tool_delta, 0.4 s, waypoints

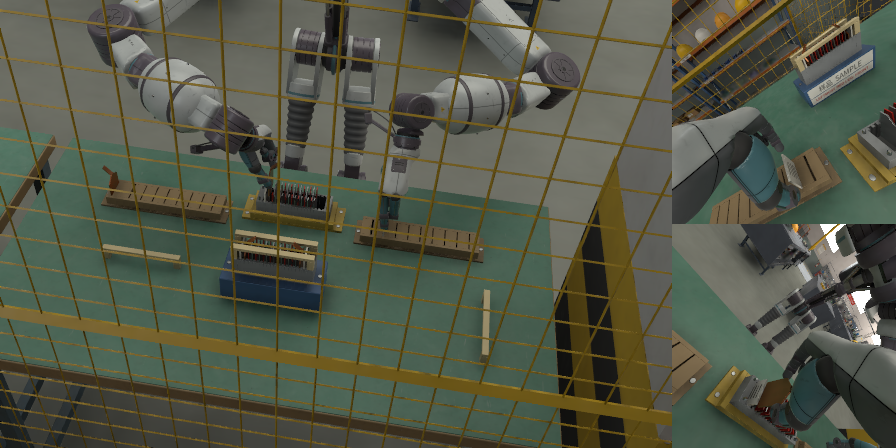R -84 1286 1430, 37 93 -4, 15 -1 99, 29, tips 22 24 153, 22 91 155, 9 55 80. L 203 1335 1357, 0 100 0, 15 0 99, 42, tips 22 -15 153, 22 -101 155, 9 -54 93. Base. Camera 1420, 4 71 70, 100 -6 0

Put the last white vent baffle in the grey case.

R505500513500500500486t500506499i501494499m500500500 L501500515500500500501t500500500i500500500m500500499 B500500500
